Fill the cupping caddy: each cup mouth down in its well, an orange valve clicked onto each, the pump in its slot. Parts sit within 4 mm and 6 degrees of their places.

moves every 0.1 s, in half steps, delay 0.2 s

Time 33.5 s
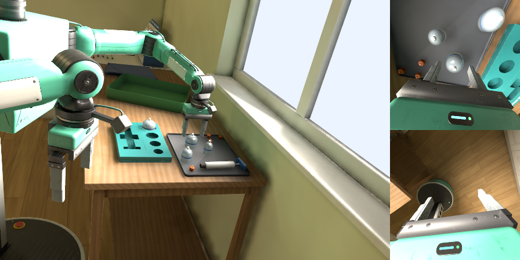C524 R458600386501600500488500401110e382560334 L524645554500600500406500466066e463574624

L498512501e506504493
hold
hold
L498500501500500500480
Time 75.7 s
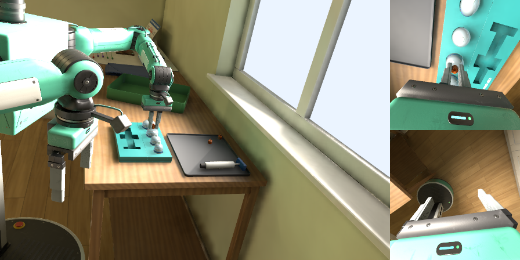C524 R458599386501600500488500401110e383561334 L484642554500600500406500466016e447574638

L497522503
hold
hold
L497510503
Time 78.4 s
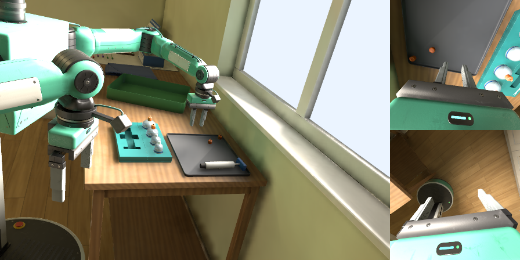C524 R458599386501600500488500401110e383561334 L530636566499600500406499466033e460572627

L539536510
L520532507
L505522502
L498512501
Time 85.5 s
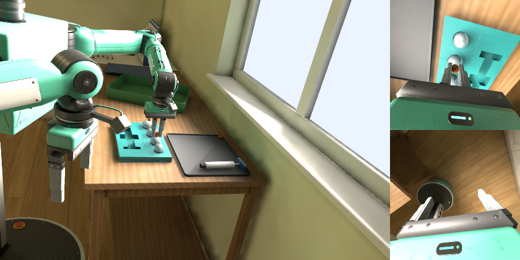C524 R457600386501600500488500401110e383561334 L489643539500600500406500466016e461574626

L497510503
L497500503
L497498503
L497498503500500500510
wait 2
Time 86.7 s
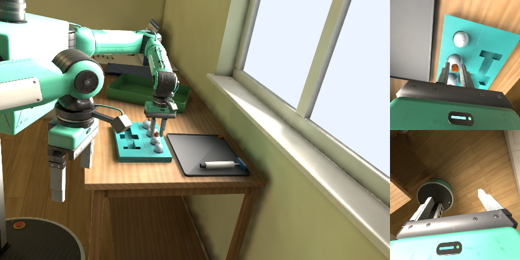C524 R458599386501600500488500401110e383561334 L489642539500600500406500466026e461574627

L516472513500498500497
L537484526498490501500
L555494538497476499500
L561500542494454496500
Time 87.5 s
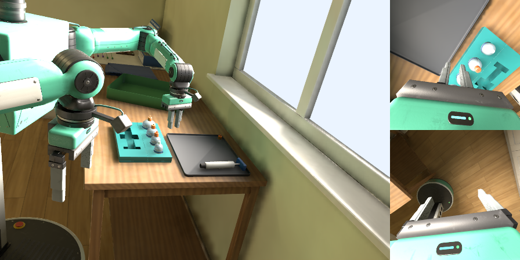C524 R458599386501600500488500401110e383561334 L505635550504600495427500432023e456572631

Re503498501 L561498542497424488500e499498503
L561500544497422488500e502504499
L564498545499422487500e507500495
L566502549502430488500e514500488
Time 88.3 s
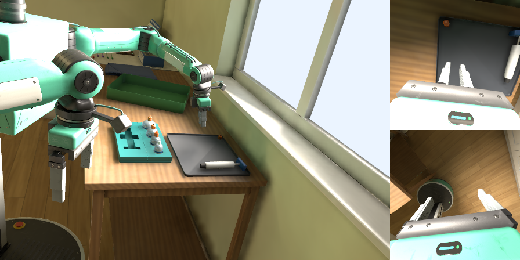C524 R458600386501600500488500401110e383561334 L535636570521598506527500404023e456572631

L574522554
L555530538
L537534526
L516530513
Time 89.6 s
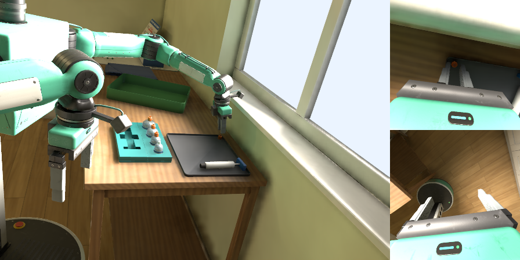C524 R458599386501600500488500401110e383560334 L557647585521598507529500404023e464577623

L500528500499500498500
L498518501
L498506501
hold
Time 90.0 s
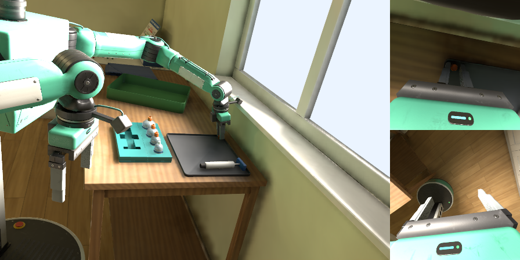C524 R458600386501600500488500401110e382560334 L557654584521597507529500404023e464580622

hold
L498498501500500500477
hold
hold
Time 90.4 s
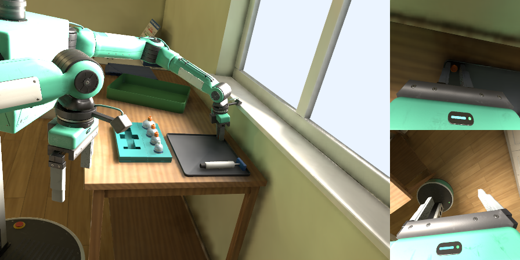C524 R458599386501600500488500401110e382560334 L557655584522597507529500404023e464580622

hold
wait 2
L498480501
L495458498
L483438485
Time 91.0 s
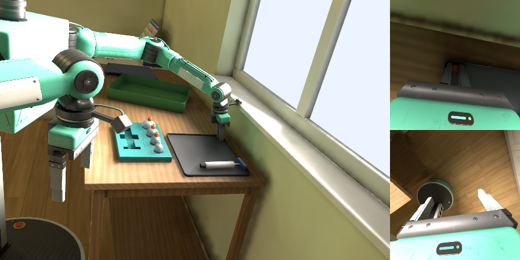C524 R458599386501600500488500401110e382560334 L557655584522597507529500404016e464580622

L468432470
L445438451e489470515
L425450434e486474514
L416466422e492484508
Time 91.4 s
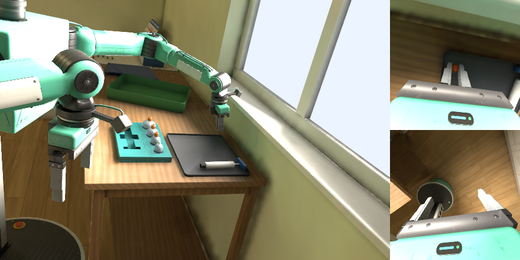C524 R458599386501600500488500401110e382560334 L552642580522597507529500404016e463576624

L411478416e495486504
L408488415
L408494415
L406496413
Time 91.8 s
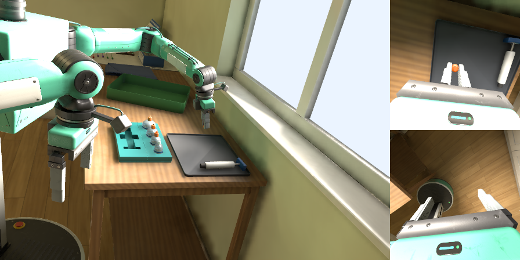C524 R458600386501600500488500401110e382560334 L536635565522597507529500404016e460571627

L405500412
L409500416e528496469
L412500418e532492463
Re503496501 L419498425e536498461
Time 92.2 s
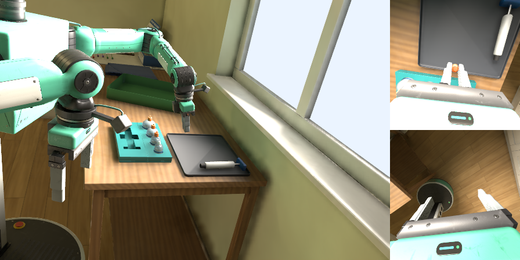C524 R458599386501600500488500401110e383560334 L514635544522597507529500404016e462571625

L430500436e532504463
L444498449
L456504462
L476510479
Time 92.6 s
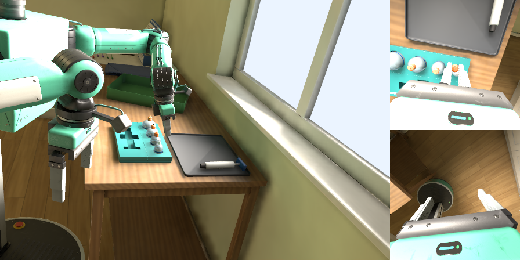C524 R458599386501600500488500401110e382559334 L499634530522597507529500404016e469570616

L491514493
L496510502
hold
L499500503
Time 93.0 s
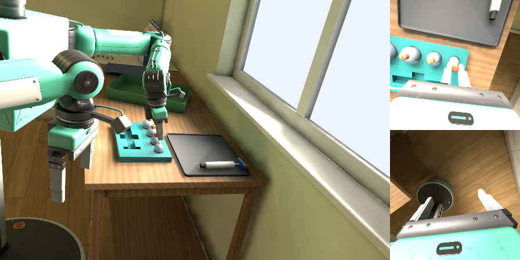C524 R458600386501600500488500401110e382559334 L493637524521597507529500404016e472572612

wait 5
L499498503
hold
hold
hold
L497502503
L497506503
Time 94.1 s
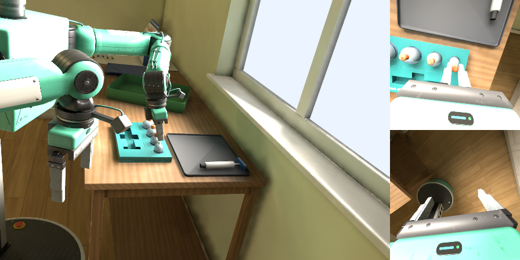C524 R458599386501600500488500401110e382559334 L493637524521597507529500404016e472572612

L497508503
L497508503
L499508503
L498508501
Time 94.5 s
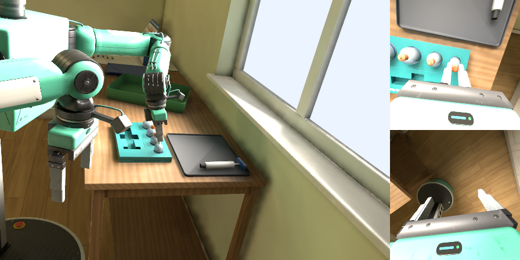C524 R458599386501600500488500401110e382559334 L493639525521597507529500404016e472573612

L498508501
L498498501
hold
hold
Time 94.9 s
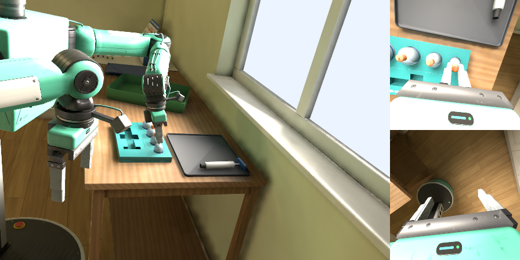C524 R458599386501600500488500401110e382559334 L493640525522597507529500404016e472574612

hold
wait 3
L499496503
L499492503
L498490501
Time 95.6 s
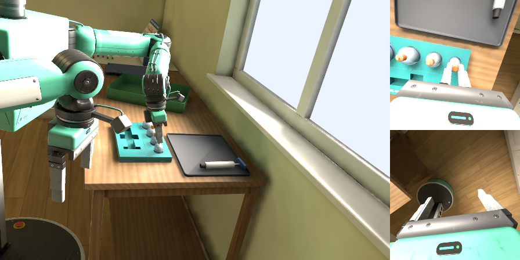C524 R458599386501600500488500401110e382559334 L493640525521597507529500404016e472574612

L498494501
L499500503
L499506503
L498508501
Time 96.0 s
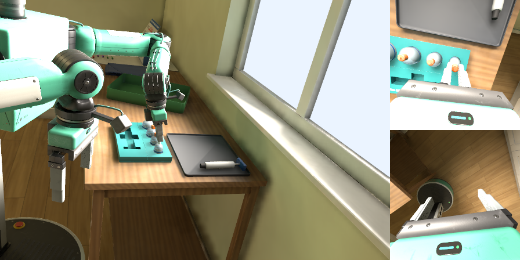C524 R458599386501600500488500401110e382559334 L493639525521597507529500404016e472573612

L498508501
L499508503
L499508503
L498506501
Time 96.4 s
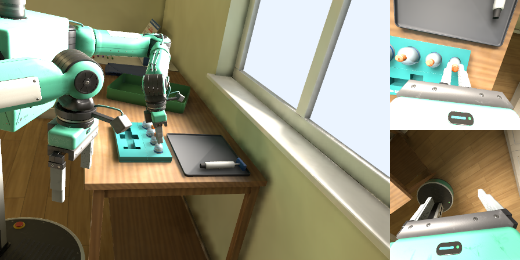C524 R458599386501600500488500401110e382559334 L493640525521597507529500404016e472574612

L498504501
hold
hold
L499506503
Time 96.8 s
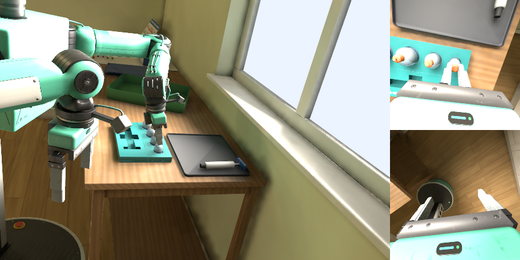C524 R458599386501600500488500401110e382559334 L493642525521597507529500404016e472575612

L499512503
L496516502500500500500
L496520502
L497522503
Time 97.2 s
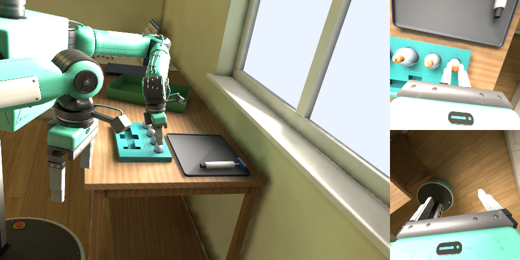C524 R458599386501600500488500401110e382559334 L493642525522597507529500404016e472575612

L497522503
hold
hold
L497512503
L497502503
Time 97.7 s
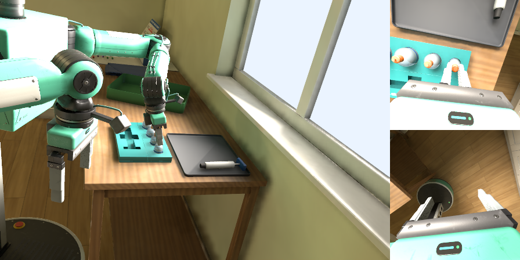C524 R457600386501600500488500401110e382559334 L494642525523597507529500404016e472576612

L496500502
L496500502500500500510
hold
hold
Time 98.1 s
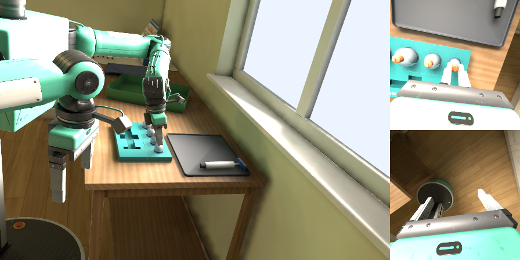C524 R458600386500600500488500401110e382559334 L494642525522597507529500404016e472576612

hold
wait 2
L499480503
L501464502
L504464500
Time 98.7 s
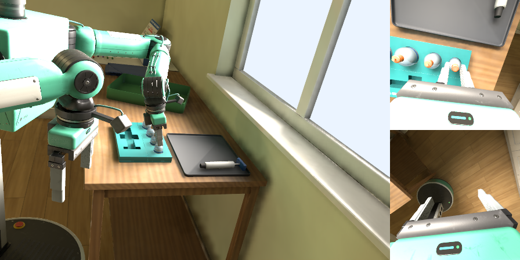C524 R458599386501600500488500401110e382559334 L493642525522597507529500404026e472576612

L513472501500500500516e501478497
L537484500
L560494499499500503500
L585500495497498508500
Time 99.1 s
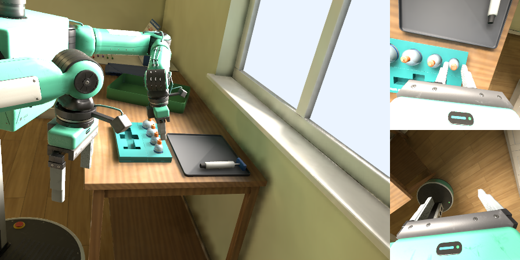C524 R458599386501600500488500401110e382559334 L496635525522597507529500404041e472572613

L604500494496496510500
L612500495495496513500
L612500495495496515500e529504451
L611504495495496515500e530506442
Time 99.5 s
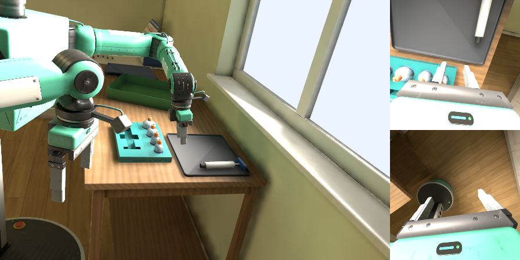C524 R458599386501600500488500401110e382559334 L516635523515599505531500405042e475572608

L610506493493496514500e533510432
L600514495494496511500
L586520494497496508500
L564528497
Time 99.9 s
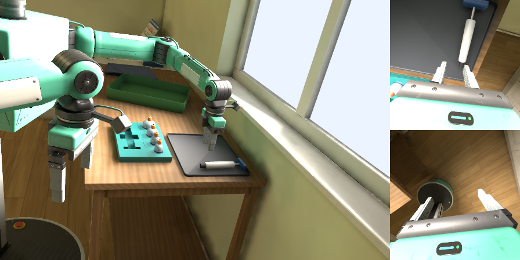C524 R458600386501600500488500401110e382559334 L540636522503600501534500406042e481574596

L540532498500500500500
L520528501
L505522502
L499512503
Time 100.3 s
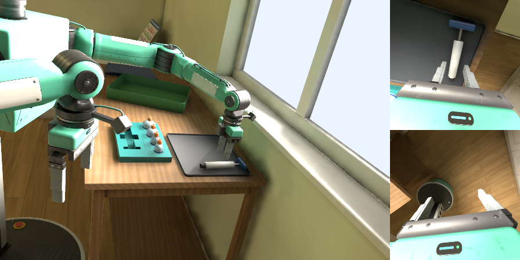C524 R458600386501600500488500401110e382559334 L553642521499600500535500406042e485578584

L499502503
hold
hold
L494508502
L493518503
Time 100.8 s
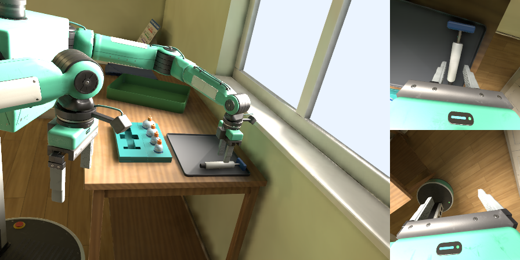C524 R458600386501600500488500401110e382559334 L554645521500600500535500406042e485580583

L494530502
L496538502
L498534501
L499520503e500506494
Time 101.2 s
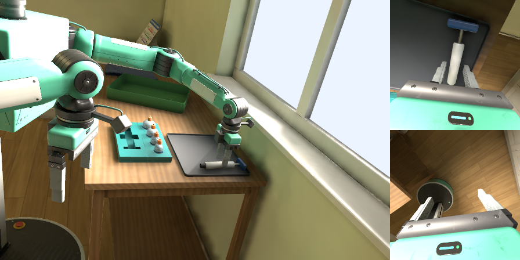C524 R458599386501600500488500401110e382559334 L553649521500600500535500406042e485582583

hold
L498500501
hold
L498500501498500501479
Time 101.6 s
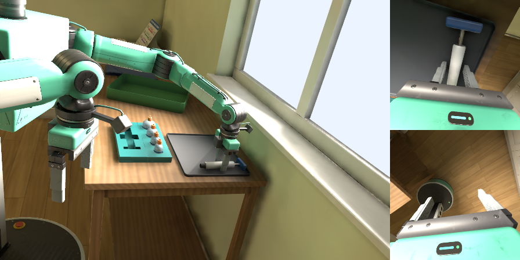C524 R458599386501600500488500401110e382559334 L553654521500600500535500406042e485584583

hold
L497498503
hold
hold
hold
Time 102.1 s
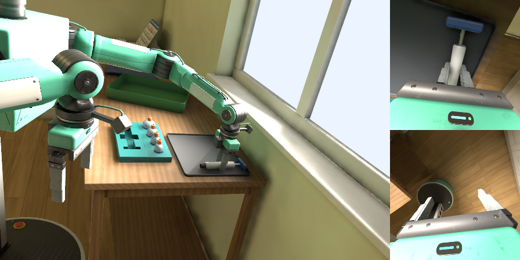C524 R458600386501600500488500401110e382559334 L553655521500600500535500406025e485584583

L498478501
L494456502
L479436507499504498500
L458428513500510500500
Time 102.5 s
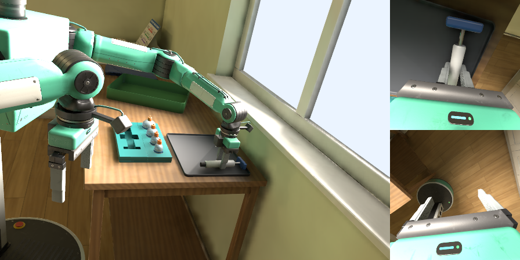C524 R458600386501600500488500401110e382559334 L553653521500600500535500406025e485584583

L429432521500530500500e481464560
L403446527500550500500e469468578
L386462532501566502500e464480580
L381476532501574502500e462488574
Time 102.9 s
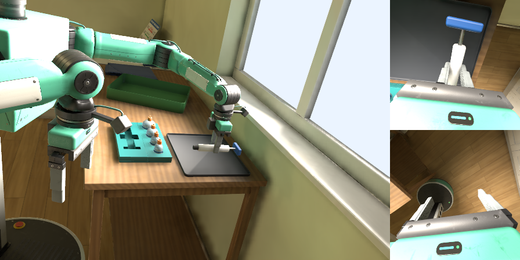C524 R458600386501600500488500401110e382559334 L541638524501600500519499402025e482576593

L379486531501578502500e460492571
L379492531501578502500e457496568
L375494532501580502500e454498562
L375498532501580502500e455500558
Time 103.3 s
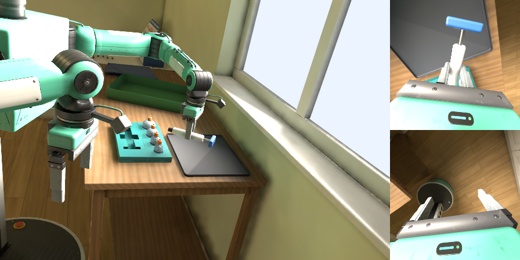C524 R458600386501600500488500401110e382559334 L516633530501600500465500406025e473573611

L377500532501580502500e453502554
L379502531499576503500e453502550
L387502530499562503500e456502544
L395502528501548502500e460502538
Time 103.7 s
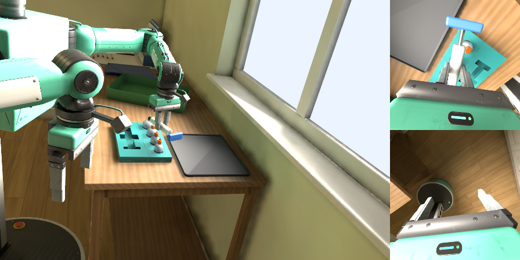C524 R458600386501600500488500401110e382559334 L489633537501600500418501443025e463572624

L406504524501530502500e465504532
L425506518501514502500
L449520513
L471534508
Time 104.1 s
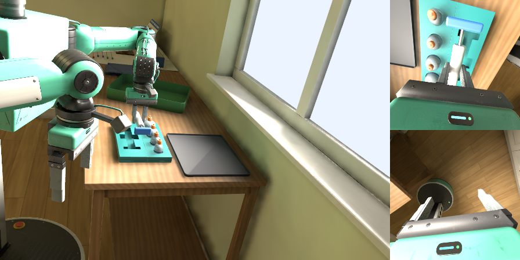C524 R458599386501600500488500401110e382559334 L470634542501600500405501469025e453573633

L486546504
L494550502
L498540501
L498526501
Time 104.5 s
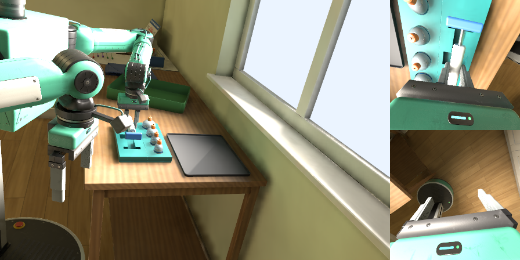C524 R458599386501600500488500401110e382559334 L462642544500600501404500471025e451576635

L498512501
hold
hold
hold
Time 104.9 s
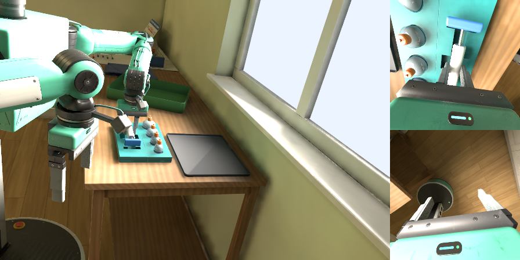C524 R458599386501600500488500401110e382559334 L462648544500600500404500471025e451580635

L500502500497500499500
L500506500497502499500
L500508500
L498508501
L498508501
L498508501
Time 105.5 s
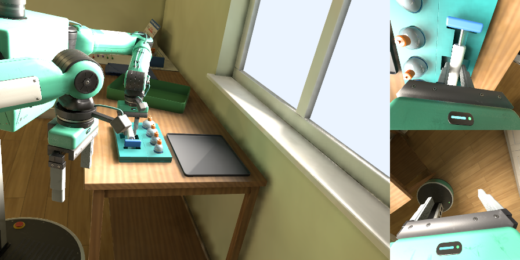C524 R458599386501600500488500401110e382559334 L463649544500600499404500471025e451580635

L498508501
L498510501
L498510501
L498510501
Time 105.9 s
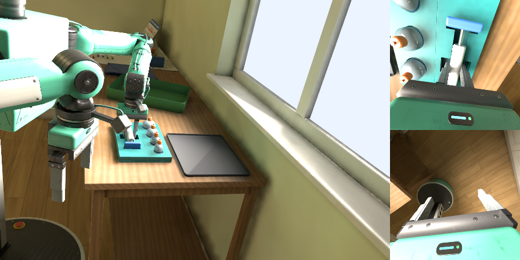C524 R458599386501600500488500401110e382559334 L463651544500600499404500471025e451581635

L498510501
L498508501
L498504501
L500502500
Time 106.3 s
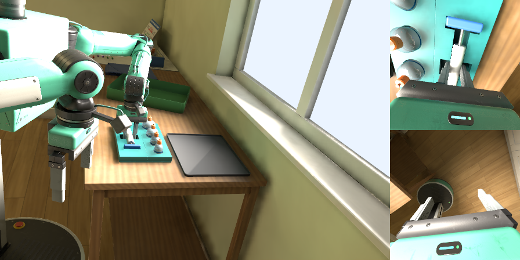C524 R458599386501600500488500401110e382559334 L463654544500600499404500471025e451583635

hold
hold
L498500501497500499510
hold
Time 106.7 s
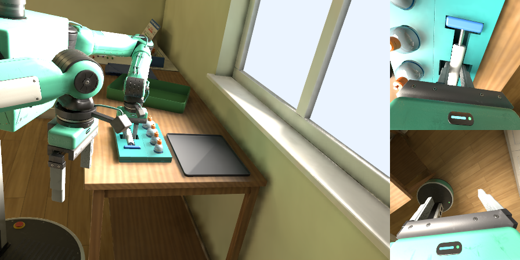C524 R458599386501600500488500401110e382559334 L463655544500600500404500471025e451583634

hold
hold
hold
hold
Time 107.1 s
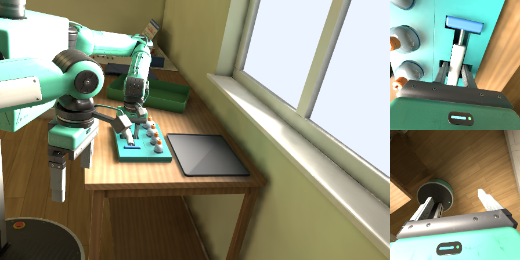C524 R458599386501600500488500401110e382559334 L463655544500600499404500471035e451583635

L499482503e502484499
L499462503
L500438500
L500422500503500501540
L500412500503500501540
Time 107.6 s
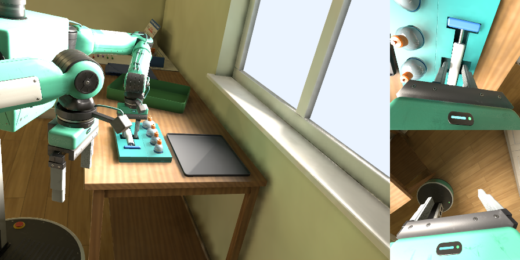C524 R458599386501600500488500401110e382559334 L463649544501600499404500471035e450580635

L503410501500500500540
L506422504500500500540
L509438505501500502535
L518460508
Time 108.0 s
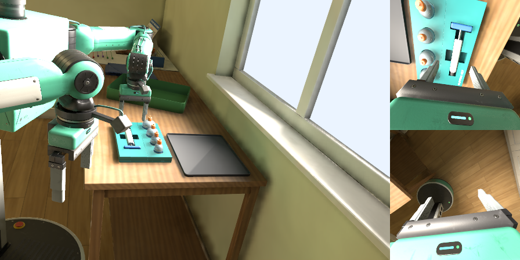C524 R458600386501600500488500401110e382559334 L464630544501600499404500471077e450573636

L525476509e499484498
L524490510
L518496508
L509500505
